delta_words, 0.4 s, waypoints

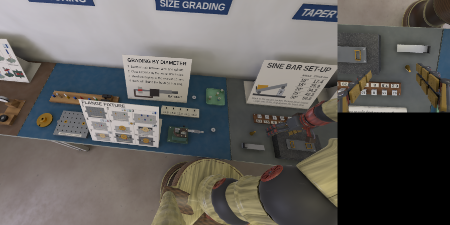R 593 778 233, 0 100 0, -100 0 3, 110. Camera 938, 0 91 42, 100 0 0

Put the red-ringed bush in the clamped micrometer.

R left 65 down 16 away 62 ccw 18 close 58
